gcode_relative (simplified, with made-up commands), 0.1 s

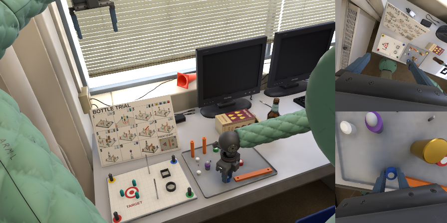R 612 -243 756, 0 0 -100, 28 -96 0, 29. L 897 104 1414, 0 0 -100, 0 -100 0, 110. Base. Camera 67 251 1585, 77 -34 -54, -46 -88 -10

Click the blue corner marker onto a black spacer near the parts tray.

T1 G91 G1 X0.2 Y0.0 Z4.1 A0.0 B0.0 C0.0 S16.9
